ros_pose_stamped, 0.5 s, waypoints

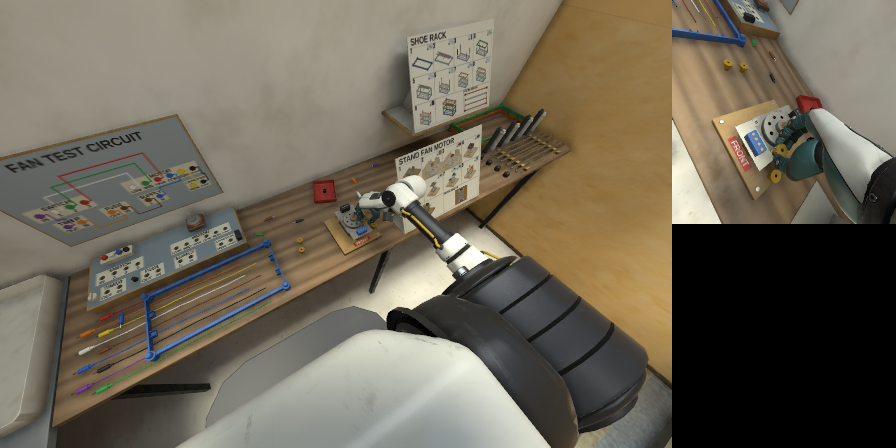R 421 -369 894, -1 0 -100, 86 51 0, 12, tips 16 35 123, 24 62 125, 5 62 124, -10 41 63, -21 39 57. Base. Head -29 55. Camera 53 -38 1553, 50 -28 -82, -49 -87 0
pose: {position: {x: 0.4212, y: -0.3691, z: 0.8938}, orientation: {x: -0.497, y: -0.868, z: 0.000, w: 0.004}}
gripper: {position: 0.0122}
thumb: {thumb_x: 0.0158, thumb_y: 0.0347, thumb_z: 0.1232}
index: {index_x: 0.0236, index_y: 0.0615, index_z: 0.1248}
middle: {middle_x: 0.0055, middle_y: 0.0623, middle_z: 0.1243}
ring: {ring_x: -0.0098, ring_y: 0.0406, ring_z: 0.0632}
little: {little_x: -0.0212, little_y: 0.0392, little_z: 0.0572}
base: {forward: 0.0000, left: 0.0000, turn_left: 0.000}
head: {pan: -0.507, tilt: 0.958}

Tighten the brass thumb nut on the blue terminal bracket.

pose: {position: {x: 0.4222, y: -0.3677, z: 0.8935}, orientation: {x: -0.825, y: -0.564, z: 0.000, w: 0.004}}
gripper: {position: 0.0000}
thumb: {thumb_x: 0.0176, thumb_y: 0.0571, thumb_z: 0.1144}
index: {index_x: 0.0213, index_y: 0.0499, index_z: 0.1211}
middle: {middle_x: 0.0055, middle_y: 0.0511, middle_z: 0.1200}
ring: {ring_x: -0.0097, ring_y: 0.0416, ring_z: 0.0572}
little: {little_x: -0.0211, little_y: 0.0408, little_z: 0.0528}
